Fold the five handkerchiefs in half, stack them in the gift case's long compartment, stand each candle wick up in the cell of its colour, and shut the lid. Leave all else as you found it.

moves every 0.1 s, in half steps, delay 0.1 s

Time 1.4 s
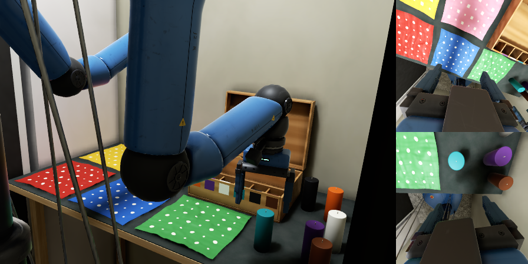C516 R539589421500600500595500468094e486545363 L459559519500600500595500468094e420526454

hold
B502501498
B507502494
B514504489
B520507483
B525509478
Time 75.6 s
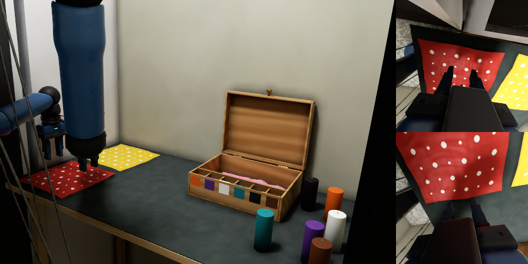C516 R408616528500600500551500586040e432565452 L367616552500600500552500585041e341566476

R498508499 L499508502
R498510499 L499510502
R497512500 L498510503
R499512502 L496510502
R499510502 L497510500
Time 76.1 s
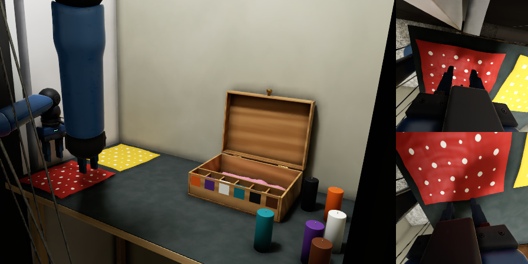C516 R407618528500600500551500586040e431565452 L367618552500600500552500585041e341566476

R497508500 L497510500
R497510500 L498510503
R499510502 L498510503
R499510502 L497510500
R497510500 L497510500
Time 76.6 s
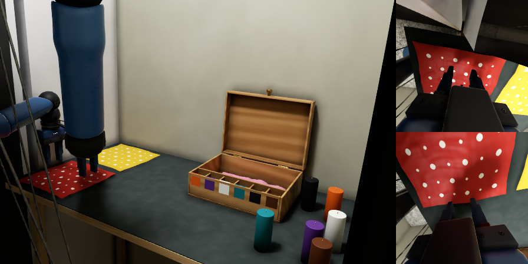C516 R407621528500600500551500586040e431565452 L366621553500600500552500585041e342566476

R497510500 L497510500
R497510500 L499510502
R497510500 L499510502
R500510500 L498510503
R500510500 L496510502500498500500
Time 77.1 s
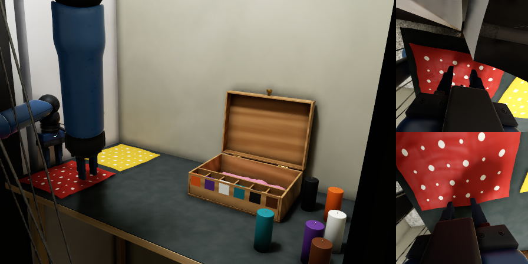C516 R406624528500600500551500586040e431564452 L365624553500600500552500585041e342566476

R497510500 L497510500
R497510500 L497510500
R499510502 L497510500
R499510502 L498510503
R497510500 L498510503
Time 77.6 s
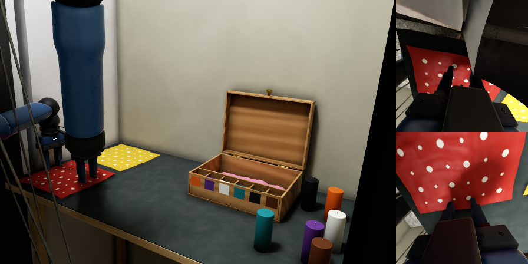C516 R406627528500600500551500586040e431564453 L364627553500600500552500586041e342566477

R497510500 L499510502
R499510502 L497510500
R500508500 L497508500
R498504499
L500502500
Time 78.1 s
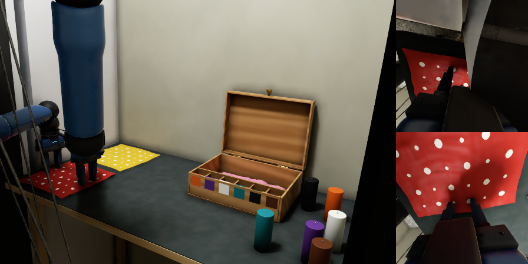C516 R405630529500600500551500586040e431564453 L364630554500600500552500586041e342567477

R500500500
R500500500500502500500
hold
hold
hold
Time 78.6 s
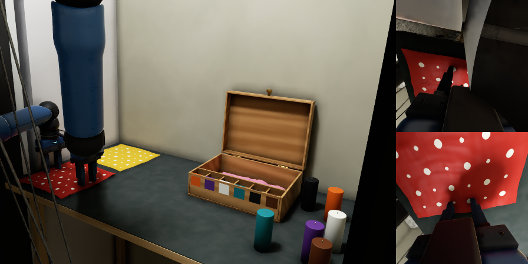C516 R405630529500600500552500586040e431564453 L364630554500600500552500586041e342567477

R500502500 L500500500
R500506500 L500502500
R501506498 L500504500
R501506498
R500506500
R500506500500500500496 L500500500500500500496
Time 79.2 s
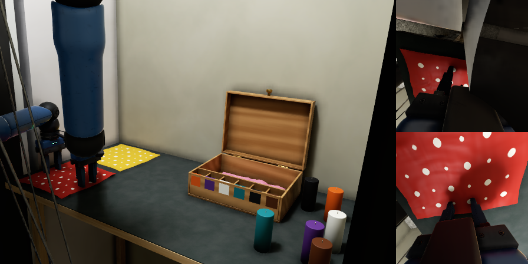C516 R405631529500600500552500586040e431564453 L364631554500600500552500586041e342567477

L500504500
R500506500500500500496
hold
L500502500
L500504500
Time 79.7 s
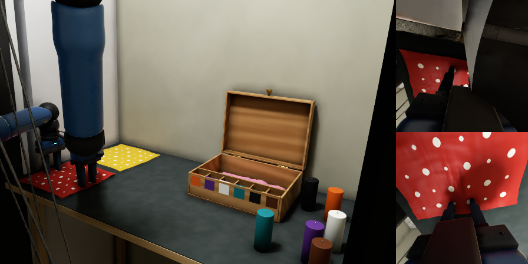C516 R405632529500600500552500586037e431564454 L364631554500600500552500586037e342567477

R500504500500500500493 L500502500500500500494
L500502500
L500504500
hold
R500506500502500501495 L500504500498500499494
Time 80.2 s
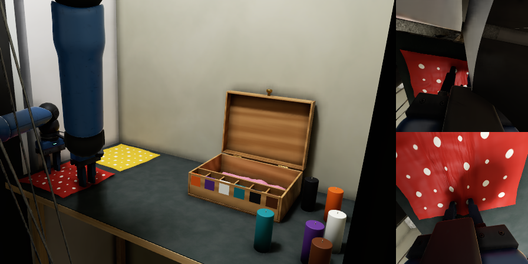C516 R405632529500600500552500586030e430564454 L364631554500600500552500586031e342567477

hold
hold
hold
R501506498500500500494 L500506500500500500495
hold
L500504500
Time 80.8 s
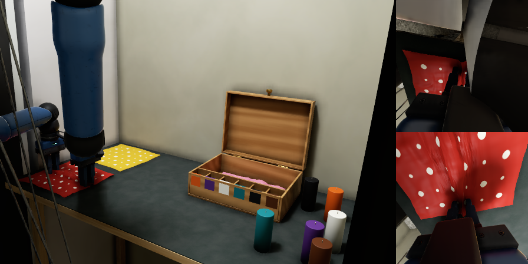C516 R405631529500600500552500586020e431564453 L364631554500600500552500586021e342567477

hold
R500506500500500500494 L500504500500500500494
hold
hold
hold
R502504501500500500495 L500506500498500499495
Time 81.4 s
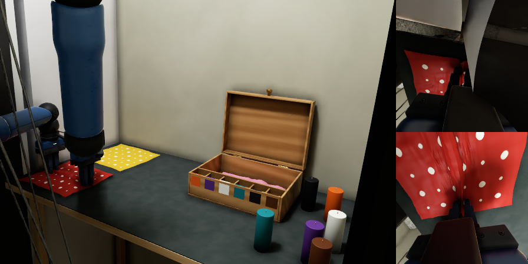C516 R405632529500600500552500586015e431564453 L364631554500600500552500586015e342567477

hold
R501506498
L500504500
R500506500500500500497 L500504500500500500496
hold
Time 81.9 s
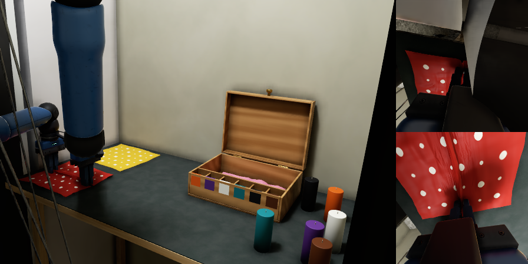C516 R405632529500600500552500586006e431564453 L364631554500600500552500586005e342567477

R502506501 L500504503500500500503
hold
R502506501500500500495 L502506501500500500495
hold
L502504501
hold
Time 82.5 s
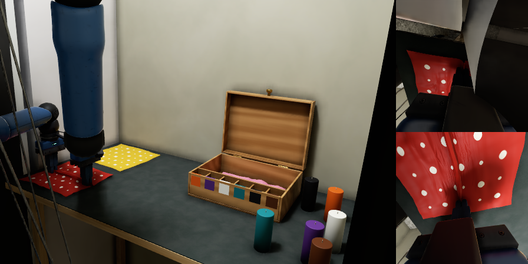C516 R405632529500600500552500586002e431564453 L364632554500600500551500586005e342567477

hold
hold
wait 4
R502490501 L499490502
R503472500 L502472501
R503452500 L503452500
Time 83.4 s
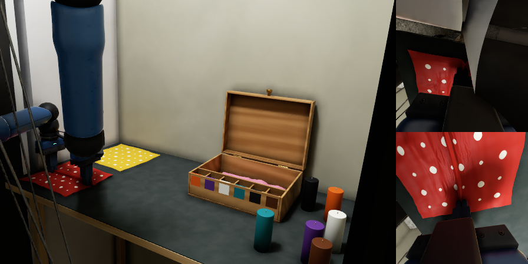C516 R405631529500600500552500586002e431564453 L364631554500600500552500586002e342567477

R502438497 L502438497
R505430497 L502430497
R507430498501500498500 L507430498501500498500
R513432500505500497500 L513430500505500497500
R517432501508498493500 L517432501509500495500
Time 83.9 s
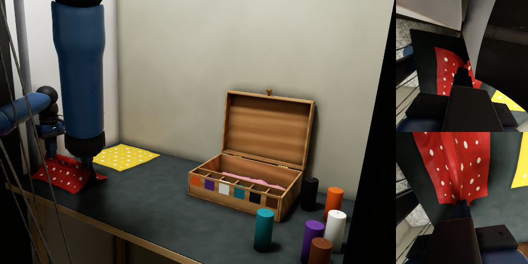C516 R406614528500600501552499586002e431565452 L365614553501600501552499586002e342567477

R524436501509498492500 L523436500509500495500
R529440502509500495500 L528440500509500495500
R536444503509500495500 L533444503509500495500
R542448505511498493500 L541448507511498493500
R551452510511500493500 L551452510511498493500
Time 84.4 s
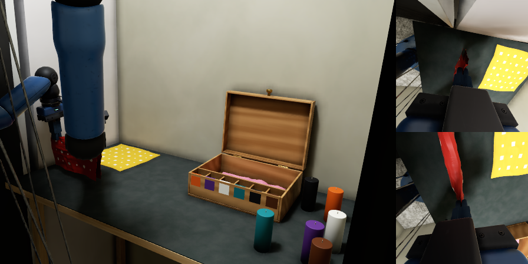C516 R414596529505599510551488585002e432565451 L372596554506599510551488585002e342567478

R558454513511500493500 L558454510511500493500
R564458513511500493500 L563458511511500493500
R565466511509500492500 L565464511509500495500
R565474508508500493500 L564474510508500493500
R563482507507500495500 L563484507507500495500
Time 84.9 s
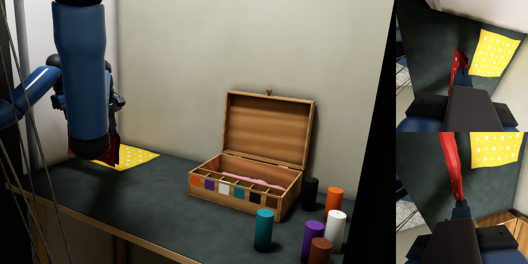C516 R430584532511597520549477584002e435565451 L388584556511597520550477584002e344567486

R565488505505500497500 L563488504505500497500
R564490503 L564488503
R564490503501500498500 L564490503
R566492501502500497500 L566492501501500498500
R568492501 L567494499
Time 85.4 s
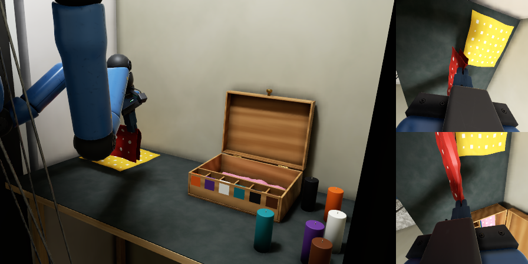C516 R447581533513596523548473583002e438565451 L406580558514596524549473583002e352567494

R568494498 L568494498501500498500
R569494496501500498500 L569492496
R572494496 L571494497501500498500
R572496496501500498500 L572496496504500498500
R571498495 L572498496
